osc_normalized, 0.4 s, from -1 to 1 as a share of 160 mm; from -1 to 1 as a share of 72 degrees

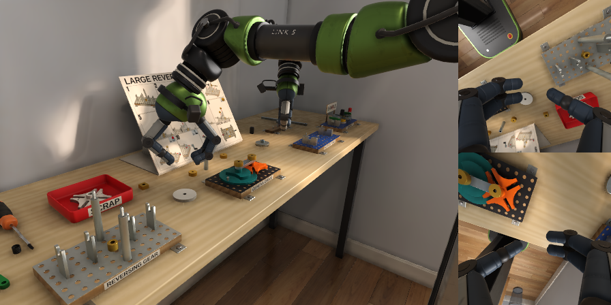R 384 -134 931, 0 0 -100, 45 -89 0, 33, tips 0 -26 129, 12 25 131, -12 25 131. L 380 274 949, 0 -1 -100, 55 83 -1, 34, tips 0 26 129, 12 -25 131, -12 -24 130. Base. Camera -21 654 1177, 57 -74 -35, -79 -62 2

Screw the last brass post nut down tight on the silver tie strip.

done
